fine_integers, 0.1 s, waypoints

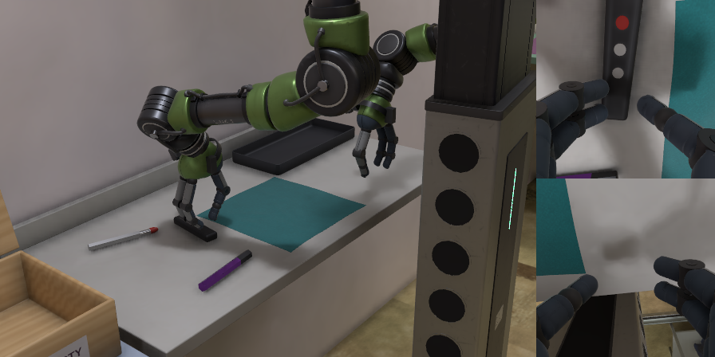R 140 -144 69, 0 0 -100, -16 -99 0, 46, tips 0 -32 146, 12 31 146, -12 31 146. L 347 174 39, 0 0 -100, -28 -96 0, 23, tips 0 18 145, 12 -22 146, -12 -22 146. Base. Camera -427 1131 642, 50 -77 -40, -84 -53 -3
14022,-14436,6948,31300,-2551,-36,4611,0,-3206,14569,1152,3115,14628,-1151,3115,14628,34666,17391,3947,31079,-4492,-66,2313,0,1834,14499,1151,-2207,14604,-1152,-2172,14606,0,0,0

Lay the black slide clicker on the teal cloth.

14013,-14456,6908,31278,-2550,-120,4636,0,-3233,14573,1152,3126,14621,-1151,3126,14621,36736,16926,4947,31091,-4777,-15,4417,0,3101,14571,1151,-3024,14688,-1151,-2991,14688,-32,47,-1
